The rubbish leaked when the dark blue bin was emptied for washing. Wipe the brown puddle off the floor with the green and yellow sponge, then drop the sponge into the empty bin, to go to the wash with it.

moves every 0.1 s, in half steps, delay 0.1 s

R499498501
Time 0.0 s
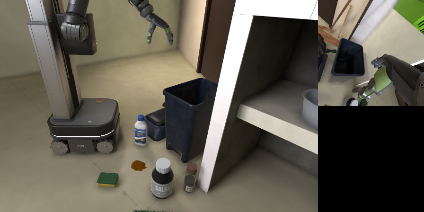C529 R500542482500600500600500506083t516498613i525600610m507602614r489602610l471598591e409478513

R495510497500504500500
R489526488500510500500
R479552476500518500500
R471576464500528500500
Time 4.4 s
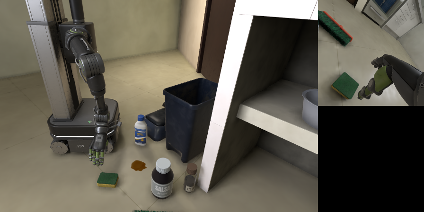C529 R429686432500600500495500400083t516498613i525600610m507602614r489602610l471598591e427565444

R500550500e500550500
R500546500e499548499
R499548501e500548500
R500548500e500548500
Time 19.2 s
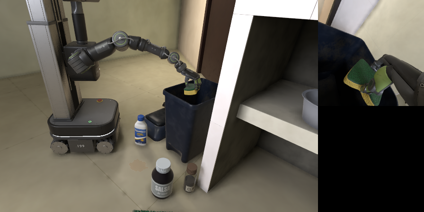C529 R554610507517598495594482472044t516511614i525575614m507569615r489572612l472567599e446550515

hold
hold
hold
R499496499
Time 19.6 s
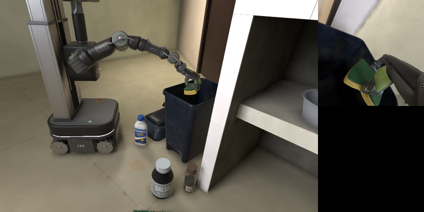C529 R554610507517598495594482472044t516511614i525575614m507569615r489572612l472567599e446550515

hold
hold
R499496501
hold
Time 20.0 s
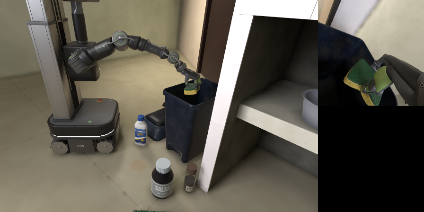C529 R554610506517598495594482472044t516511614i525575614m507569615r489572612l472567599e446550515

hold
hold
Rt500511500i500501500m499499500r500501500l500501500
Rt500503500i500509500m500511501r500510502l499513499
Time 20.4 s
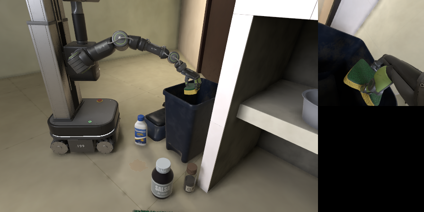C529 R554610506517598495594482472045t516511614i525575614m507570615r489572612l472567600e446550515

Rt500494500i500518498m500519501r500520501l499522496
Rt500492499i500518497m500520499r500521499l499523494
Rt500494499i500515496m499518497r500516497l501516494
Rt500496499i500511497m499514497r500508498l501509496
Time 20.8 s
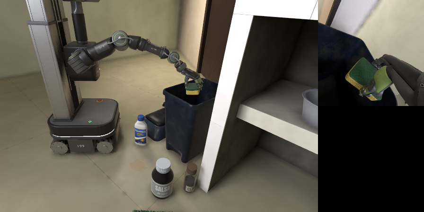C529 R554610506517598495594482472071t516504614i525592612m507591616r489594612l471589595e446550515

Rt500498500i500505499m500506499r500503499l500504498
Rt501500500i500501500m500501500
R497490500t500501500m500498500
R493476501t500501500m500498500
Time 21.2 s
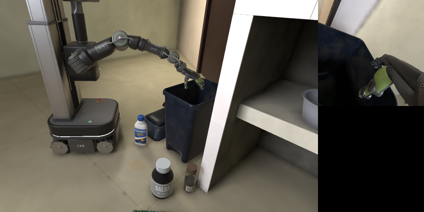C529 R554610506517598495594482472081t516502613i525598610m506599614r489598611l471595592e446550515

R487452501e485468492
R480430499
R477412499
R477410499e471452485
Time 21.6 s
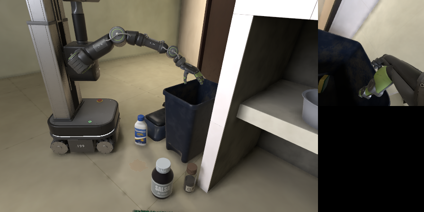C529 R551597506517598495594482472079t516502613i525597611m506598614r489598611l471595592e442542514

R480422499
R485440498
R490464501
R496482501
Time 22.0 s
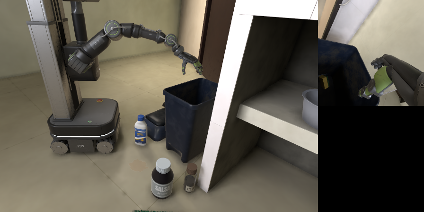C529 R548586506517598495594482472079t516502613i525597611m506598614r489598611l471595592e438537512

hold
hold
hold
hold
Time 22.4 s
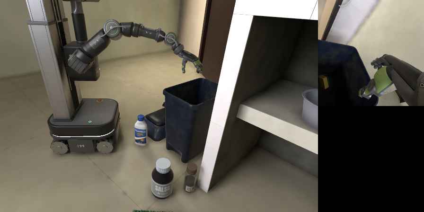C529 R548585506517598495594482472079t516502613i525597611m506598614r489598611l471595592e438536512

hold
hold
hold
hold
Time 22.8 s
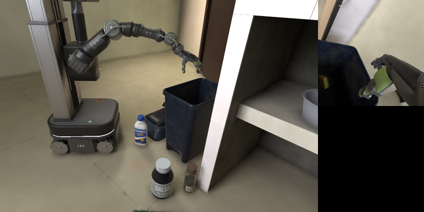C529 R548585506517598495594482472079t516502613i525597611m506598614r489598611l471595592e438536512

hold
hold
hold
hold
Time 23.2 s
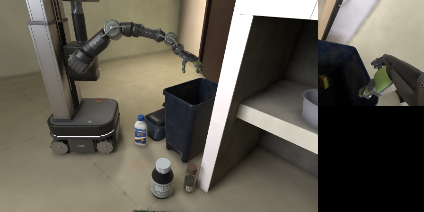C529 R548585506517598495594482472079t516502613i525597611m506598614r489598611l471595592e438536512

hold
hold
hold
hold
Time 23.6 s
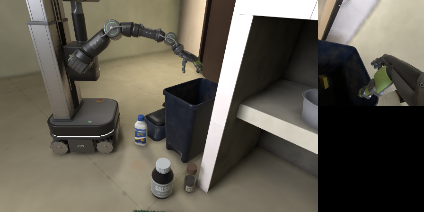C529 R548585506517598495594482472079t516502613i525597611m506598614r489598611l471595592e438536512

done
